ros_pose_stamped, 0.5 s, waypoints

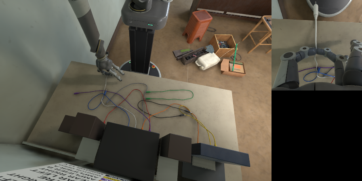R 395 -173 24, 8 8 -99, 1 100 8, 0, tips 0 -12 158, 30 112 167, 0 5 160, -30 110 168. Base. Camera 876 158 863, -42 -10 -90, -22 98 0
pose: {position: {x: 0.3950, y: -0.1733, z: 0.0239}, orientation: {x: 0.005, y: 0.998, z: 0.039, w: 0.041}}
gripper: {position: 0.0000}
thumb: {thumb_x: 0.0000, thumb_y: -0.0117, thumb_z: 0.1578}
index: {index_x: 0.0303, index_y: 0.1116, index_z: 0.1673}
middle: {middle_x: 0.0000, middle_y: 0.0055, middle_z: 0.1598}
ring: {ring_x: -0.0303, ring_y: 0.1097, ring_z: 0.1681}
base: {forward: 0.0000, left: 0.0000, turn_left: 0.000}

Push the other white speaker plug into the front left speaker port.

pose: {position: {x: 0.4030, y: -0.1844, z: 0.0338}, orientation: {x: 0.011, y: 0.992, z: 0.119, w: 0.043}}
thumb: {thumb_x: 0.0000, thumb_y: 0.0026, thumb_z: 0.1484}
index: {index_x: 0.0303, index_y: 0.0975, index_z: 0.1749}
middle: {middle_x: 0.0000, middle_y: -0.0165, middle_z: 0.1440}
ring: {ring_x: -0.0303, ring_y: 0.0962, ring_z: 0.1756}
base: {forward: 0.0003, left: 0.0000, turn_left: 0.000}
